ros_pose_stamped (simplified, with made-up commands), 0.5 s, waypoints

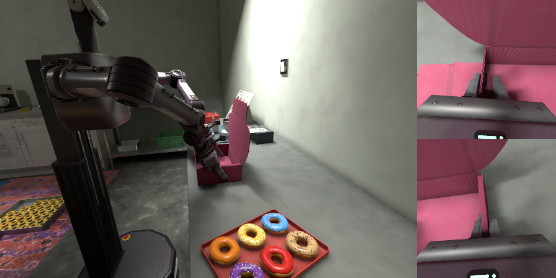R 538 -131 36, 50 5 -86, 4 -100 -3, 9. L 550 127 28, 55 3 -84, 1 -100 -3, 28. Base. Camera 470 -850 431, 2 95 -31, 100 -4 -6
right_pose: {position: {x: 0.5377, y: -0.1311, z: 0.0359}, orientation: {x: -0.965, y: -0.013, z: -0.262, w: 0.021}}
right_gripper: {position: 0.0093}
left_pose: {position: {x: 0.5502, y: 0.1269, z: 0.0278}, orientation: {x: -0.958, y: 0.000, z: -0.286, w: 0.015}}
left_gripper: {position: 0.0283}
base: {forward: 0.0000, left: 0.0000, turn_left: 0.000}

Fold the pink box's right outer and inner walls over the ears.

right_pose: {position: {x: 0.5372, y: -0.1308, z: 0.0311}, orientation: {x: -0.966, y: -0.017, z: -0.260, w: 0.009}}
right_gripper: {position: 0.0081}
left_pose: {position: {x: 0.5340, y: 0.1269, z: 0.0436}, orientation: {x: -0.954, y: 0.002, z: -0.300, w: 0.016}}
base: {forward: 0.0000, left: -0.0001, turn_left: 0.000}
